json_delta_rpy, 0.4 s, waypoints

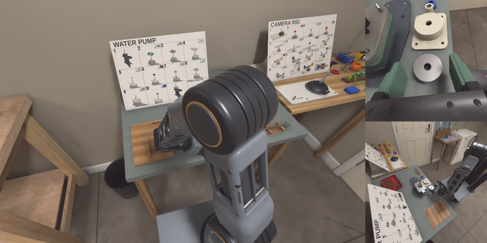R 363 -39 46, 13 -85 -50, -99 -15 1, 72. Base. Head -14 49. Camera 16 147 590, 64 -16 -75, -25 -97 0

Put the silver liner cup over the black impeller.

{"arm": {"position": {"x": 2.7, "y": -18.2, "z": -16.9}, "rotation": {"roll": 0.1, "pitch": -0.2, "yaw": 0.7}}}
